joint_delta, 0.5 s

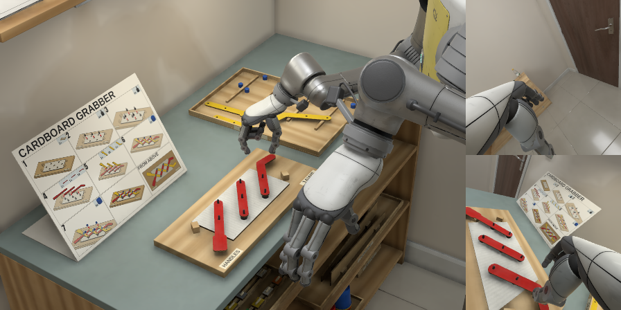R joints -5 37 -32 124 6 -67 43, 467 -258 99, 0 6 -100, 100 5 0, 28, tips 14 20 134, 16 81 135, 7 47 80, -11 43 71. L joints 120 137 -102 137 -108 91 -111, 325 507 480, 0 -1 -100, -64 -76 1, 104, tips 9 10 133, 25 -112 135, 6 -113 135, -11 -113 131. Torso joints 913. Base. Camera 345 1254 1159, 10 -81 -58, -99 -10 -4

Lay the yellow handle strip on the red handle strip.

R497458568467429419616499t500500500i500500500m500500500r500500500 B500500500
